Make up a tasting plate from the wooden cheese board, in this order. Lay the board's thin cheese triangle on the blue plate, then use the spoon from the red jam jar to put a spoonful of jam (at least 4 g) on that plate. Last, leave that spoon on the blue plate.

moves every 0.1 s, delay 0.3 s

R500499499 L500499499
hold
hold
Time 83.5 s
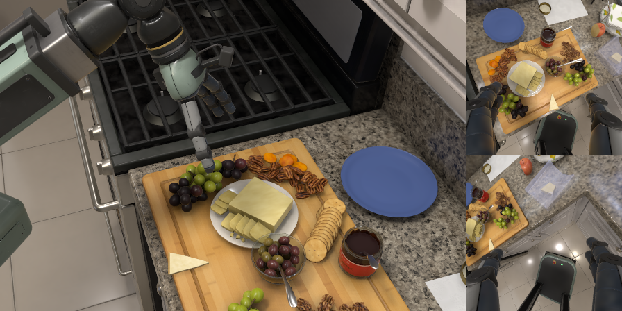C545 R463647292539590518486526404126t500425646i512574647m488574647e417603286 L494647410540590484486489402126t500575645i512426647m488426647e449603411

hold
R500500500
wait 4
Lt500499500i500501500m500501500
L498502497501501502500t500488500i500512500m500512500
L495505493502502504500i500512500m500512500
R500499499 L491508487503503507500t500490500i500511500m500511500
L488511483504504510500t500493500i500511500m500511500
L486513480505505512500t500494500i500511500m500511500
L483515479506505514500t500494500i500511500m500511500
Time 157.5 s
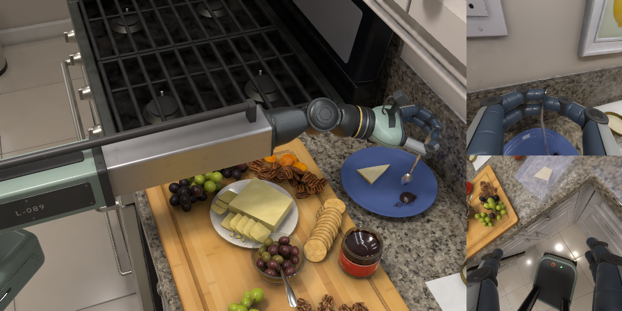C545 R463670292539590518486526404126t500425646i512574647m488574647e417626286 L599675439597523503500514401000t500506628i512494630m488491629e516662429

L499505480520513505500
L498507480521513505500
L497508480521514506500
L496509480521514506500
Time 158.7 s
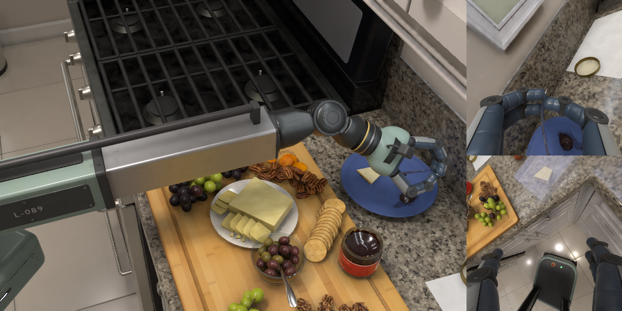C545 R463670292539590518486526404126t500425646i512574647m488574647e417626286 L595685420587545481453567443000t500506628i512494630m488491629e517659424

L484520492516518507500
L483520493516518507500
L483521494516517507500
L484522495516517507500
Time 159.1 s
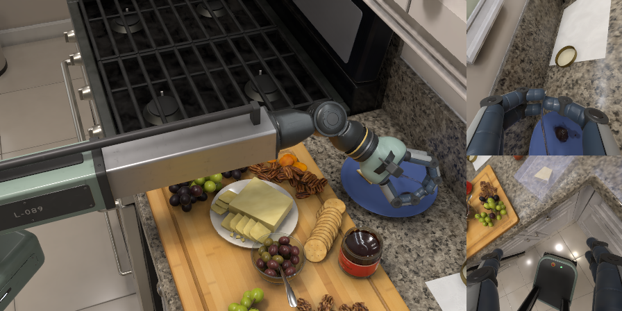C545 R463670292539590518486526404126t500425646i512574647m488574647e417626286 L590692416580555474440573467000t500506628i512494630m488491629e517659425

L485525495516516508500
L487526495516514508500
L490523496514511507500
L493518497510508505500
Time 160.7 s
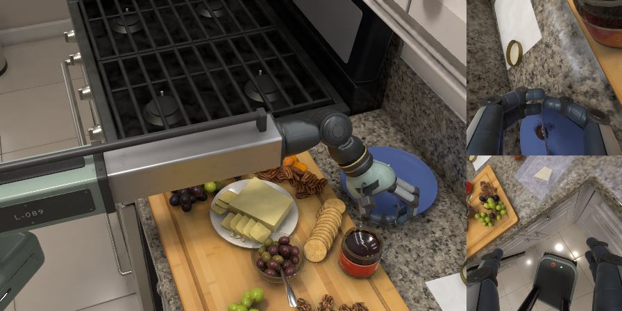C545 R463670292539590518486526404126t500425646i512574647m488574647e417626286 L581707414561574473425566511001t500508628i512491630m488489630e520662423

Lt500502500i500498501
hold
hold
L498497500t500511501i500489500m500489500
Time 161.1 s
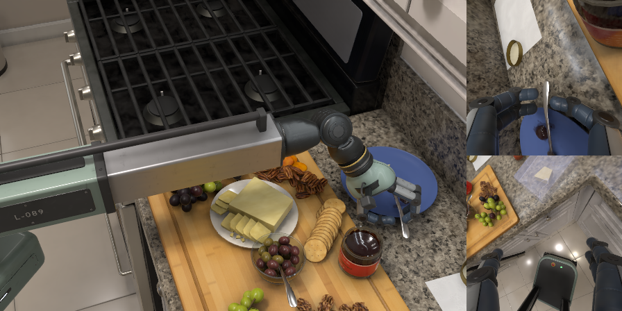C545 R463670292539590518486526404126t500425646i512574647m488574647e417626286 L581707414561574473425566511016t500517629i512484630m488483631e520662423

L495495501t500515501i500485500m500486500
L492489502
L491482503
L490473503i500498500
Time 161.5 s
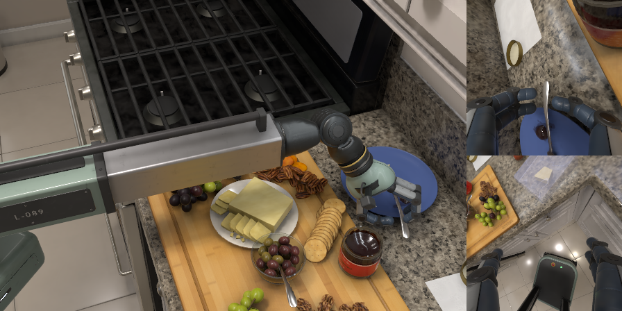C545 R463670292539590518486526404126t500425646i512574647m488574647e417626286 L581707414561574473425566511032t500525630i512476631m488476631e519662423

L489465503
L488457500
L487452496
L487451493
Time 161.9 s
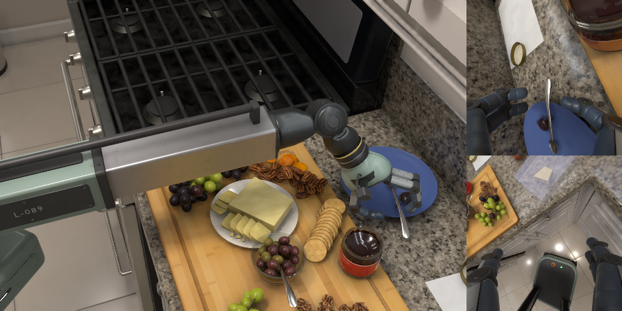C545 R463670292539590518486526404126t500425646i512574647m488574647e417626286 L578700415562574473426566511045t500532630i512470631m488470631e516656424

L487454491t500500499
L489463492
L492472494
L495483496
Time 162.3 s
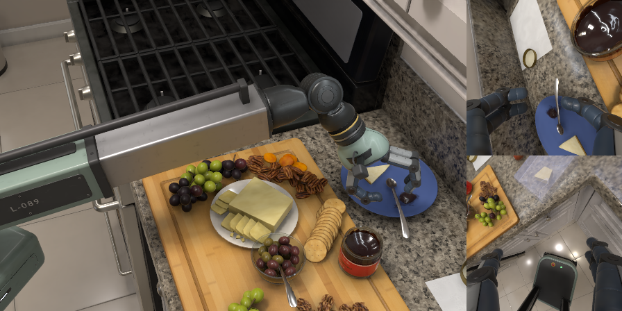C545 R463670292539590518486526404126t500425646i512574647m488574647e417626286 L574685414562574473425566511045t500532630i512470631m488470631e512643423

hold
hold
hold
hold
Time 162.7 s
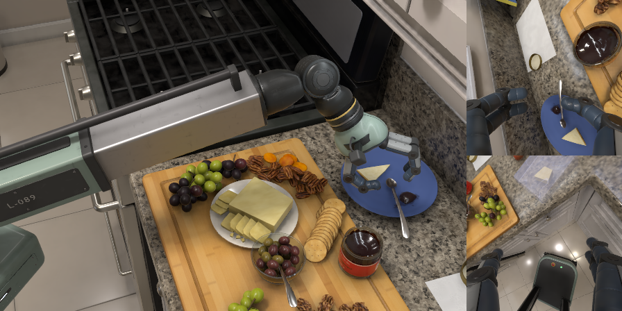C545 R463670292539590518486526404126t500425646i512574647m488574647e417626286 L571678412561574473425566511045t500532629i512470631m488470631e510637421

hold
hold
hold
hold
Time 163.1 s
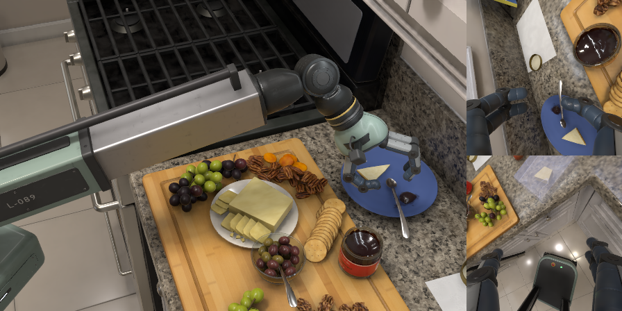C545 R463670292539590518486526404126t500425646i512574647m488574647e417626286 L571678412561574473425566511045t500532629i512470631m488470631e510637421

hold
hold
hold
hold
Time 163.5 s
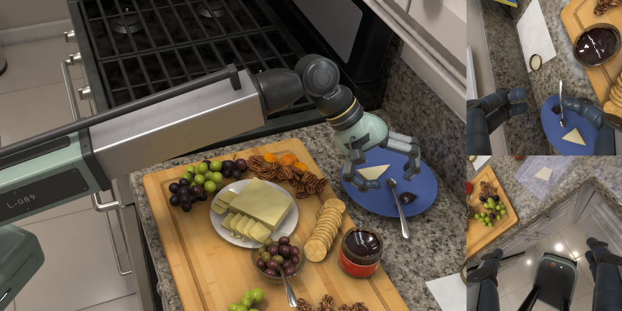C545 R463670292539590518486526404126t500425646i512574647m488574647e417626286 L571678412561574473425566511045t500532629i512470631m488470631e510637421

hold
hold
hold
hold
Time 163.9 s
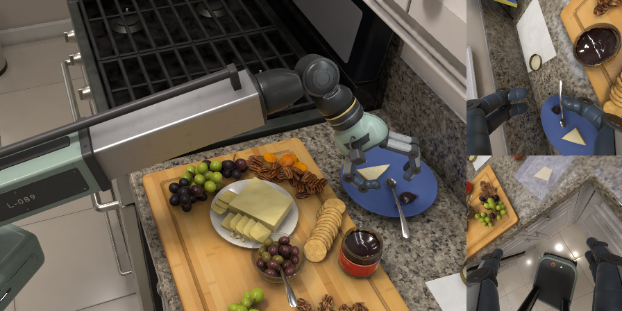C545 R463670292539590518486526404126t500425646i512574647m488574647e417626286 L571678412561574473425566511045t500532629i512470631m488470631e510637421

hold
hold
hold
hold
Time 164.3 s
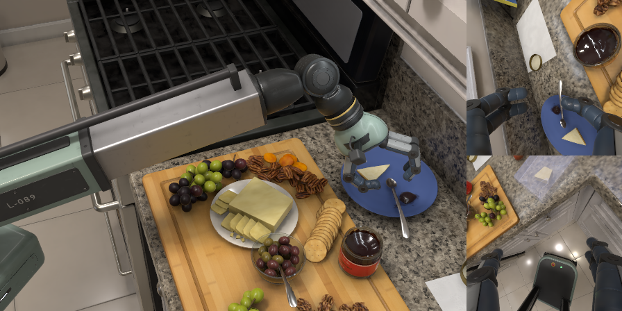C545 R463670292539590518486526404126t500425646i512574647m488574647e417626286 L571678412561574473425566511045t500532629i512470631m488470631e510637421

done
